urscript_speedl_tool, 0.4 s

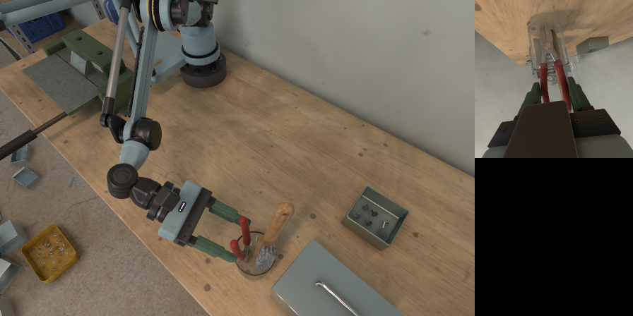R -18 462 141, 86 37 -34, 37 -1 93, 54. Camera 596, -3 83 56, 100 3 0

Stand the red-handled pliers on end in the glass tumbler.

speedl(in_tool([-0.001, 0.000, -0.001, 0.00, 0.00, 0.00]), a=5)
rq_move(54)
